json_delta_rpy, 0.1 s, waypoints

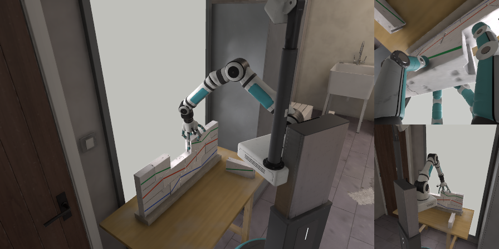R 586 257 304, 13 -26 -96, 89 46 0, 50, tips 0 -35 146, 89 -29 145, 19 26 146, -17 26 145, -89 -29 145. Base. Camera -742 904 1141, 81 -37 -45, -43 -90 -3

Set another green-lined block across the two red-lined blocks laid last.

{"arm": {"position": {"x": -0.4, "y": -0.5, "z": 8.8}, "grip": 0.39, "thumb": {"thumb_x": 0.0, "thumb_y": -6.0, "thumb_z": 0.0}, "index": {"index_x": 8.0, "index_y": -3.0, "index_z": -4.0}, "middle": {"middle_x": 5.0, "middle_y": 7.0, "middle_z": 0.0}, "ring": {"ring_x": -6.0, "ring_y": 6.0, "ring_z": 0.0}, "little": {"little_x": -8.0, "little_y": -3.0, "little_z": -4.0}}, "base": {"forward": 0.7, "left": -0.4, "turn_left": 0.0}}
